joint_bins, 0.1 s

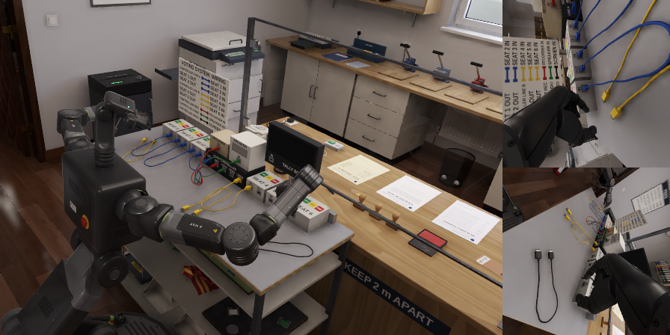R joints 103 68 -77 76 122 -87 -83, 505 -399 1072, 34 0 -94, 0 100 0, 20, tips 15 22 124, 15 72 125, 6 43 74, -10 40 66, -22 39 60. L joints 93 80 -98 56 138 -38 -114, 544 680 937, 55 46 -69, -64 77 0, 18, tips 15 -24 124, 16 -70 126, 6 -43 74, -10 -40 66, -22 -39 59. Torso joints 249. Base. Camera -497 -1217 1941, 61 62 -49, 75 -66 9

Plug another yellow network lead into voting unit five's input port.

128 128 128 128 128 128 128 52 128 128 128 128 128 128 128 128 128 128 128 128 128 128 128 128 128 128 128 129 128 127 47 128 128 128 128 128 128 128 128 128 128 128 128 128 128 128 128 128 125 128
